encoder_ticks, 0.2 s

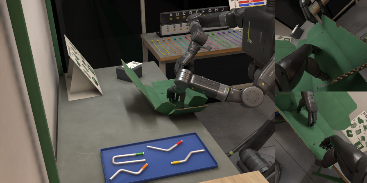R joints 72 57 -86 133 41 -70 64, 386 -155 925, 0 -1 -100, 95 30 -1, 50, tips 15 15 124, 21 79 125, 4 79 125, -13 80 122, -27 82 110. L joints 45 13 -33 76 67 -87 -60, 498 47 865, 3 -3 -100, 5 100 -3, 96, tips 15 12 123, 21 -106 124, 4 -107 125, -13 -107 121, -28 -103 103. Torso joints 320. Base. Camera 959 1402 1646, -17 -88 -44, -98 21 -6
2862,2698,1072,3560,2516,1247,2780,50,15,15,124,21,79,125,4,79,125,-13,80,122,-27,82,110,2564,2200,1670,2907,2806,1054,1367,96,15,12,123,21,-106,124,4,-107,125,-13,-107,121,-28,-103,103,320,0,0,2048

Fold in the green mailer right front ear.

2839,2677,1065,3497,2491,1289,2760,50,15,14,124,21,79,125,4,79,125,-13,80,122,-27,82,110,2557,2195,1663,2890,2800,1062,1359,96,15,8,123,21,-106,124,2,-110,126,-13,-106,122,-28,-104,102,319,0,0,2048
